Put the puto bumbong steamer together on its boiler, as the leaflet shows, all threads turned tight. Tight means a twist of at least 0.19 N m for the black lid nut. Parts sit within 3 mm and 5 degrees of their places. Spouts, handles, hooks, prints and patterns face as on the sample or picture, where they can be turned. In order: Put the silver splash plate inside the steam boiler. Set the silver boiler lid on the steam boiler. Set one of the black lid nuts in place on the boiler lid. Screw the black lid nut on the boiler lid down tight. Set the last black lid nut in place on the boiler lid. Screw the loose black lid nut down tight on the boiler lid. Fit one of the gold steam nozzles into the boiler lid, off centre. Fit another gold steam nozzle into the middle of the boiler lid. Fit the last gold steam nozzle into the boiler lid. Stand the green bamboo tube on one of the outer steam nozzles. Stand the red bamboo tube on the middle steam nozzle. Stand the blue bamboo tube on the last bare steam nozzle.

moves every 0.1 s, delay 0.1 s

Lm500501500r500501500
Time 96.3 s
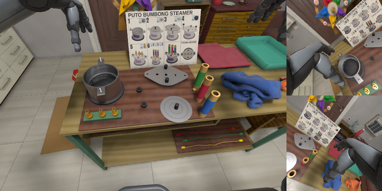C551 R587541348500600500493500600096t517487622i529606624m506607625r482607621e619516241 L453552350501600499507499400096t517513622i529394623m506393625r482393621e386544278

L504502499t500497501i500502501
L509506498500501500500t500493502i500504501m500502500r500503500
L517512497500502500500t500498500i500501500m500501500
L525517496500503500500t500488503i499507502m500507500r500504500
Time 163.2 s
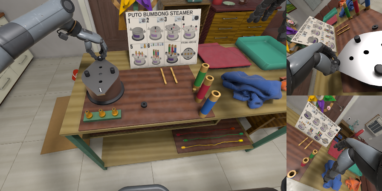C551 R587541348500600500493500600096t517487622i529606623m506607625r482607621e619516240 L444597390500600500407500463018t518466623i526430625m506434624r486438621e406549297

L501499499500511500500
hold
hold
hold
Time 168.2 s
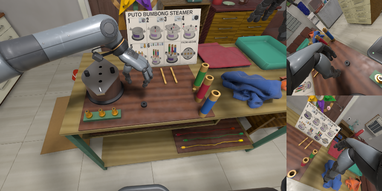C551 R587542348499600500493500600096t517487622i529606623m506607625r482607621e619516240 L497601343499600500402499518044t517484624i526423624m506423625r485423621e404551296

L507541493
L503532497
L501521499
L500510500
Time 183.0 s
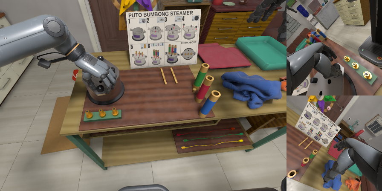C551 R587541348500600500493500600096t517487622i529606623m506607625r482607621e619516241 L460596338500600500402500519043t517486624i526426624m506426624r485426621e384545275

R501500499 L500500502t499497500
R500500499 Lt501495499
hold
Lt501496499
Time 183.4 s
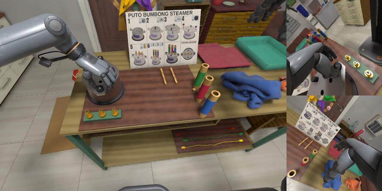C551 R588541348500600500493500600096t517487622i529606623m506607625r482607621e619516241 L459596338500600500402500519041t516483624i526426624m506426624r485426621e385545275

Lt501496500
hold
L501499499t501496500
L501499500t501495500
L503499503
L505499507
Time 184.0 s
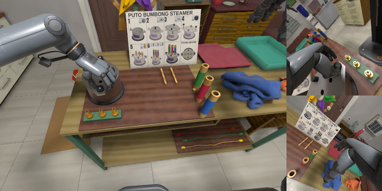C551 R588542348500600500493500600096t517487622i529606623m506607625r482607621e619516240 L460596339500600500402500519040t517482624i526426624m506426624r485426621e385545276

L508499508t500494499
L510500506
L512500502t500493499
L513500498
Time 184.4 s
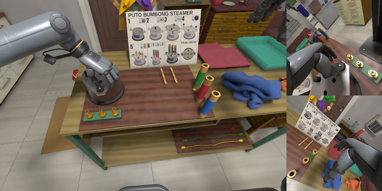C551 R587542348500600500493500600096t517487622i529606623m506607625r482607621e619516240 L463596342500600500402500519039t516481624i526426624m506426624r485426621e387546279

L512500493
L509501489
L504501486t503498500e496494494
L499502485
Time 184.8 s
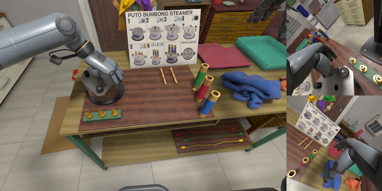C551 R587542348499600500493500600096t517487622i529606623m506607625r482607621e619516240 L467595339500600500402500519033t515475623i526426624m506426624r485426621e387545279

L493502486t504504501
L488502489t503506501
R498500500 L485501495t502507501
R498500501 L484501500t501510501
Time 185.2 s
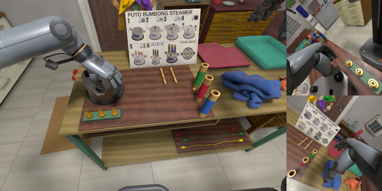C550 R587541348499600500493500600096t517487622i529606623m506607625r482607621e619516241 L465595334500600500402500519029t519472622i526426624m506426624r485426621e384544275

R499500501 L486502505t498512501
L489502509t496512501
L493502511t495509501
L497502512t495506501
